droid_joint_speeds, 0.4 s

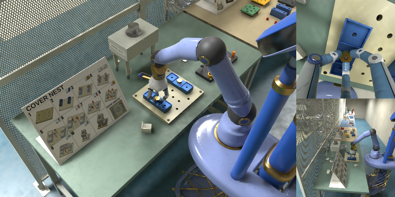R joints -43 25 -39 118 24 46 91, 442 76 56, -2 2 -100, -20 -98 -2, 19, tips 0 -17 146, 17 9 146, -14 9 146. Torso joints 522. Base. Camera -164 778 1146, 45 -47 -76, -72 -69 0

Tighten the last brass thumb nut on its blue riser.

[-0.40, 0.18, -0.52, 0.03, 0.39, 0.10, 1.78, 0.97, 0.000, 0.000, 0.000, 0.000, 0.000, 0.000, 0.000, 0.000, 0.000, 0.002, 0.000, 0.000, 0.000]
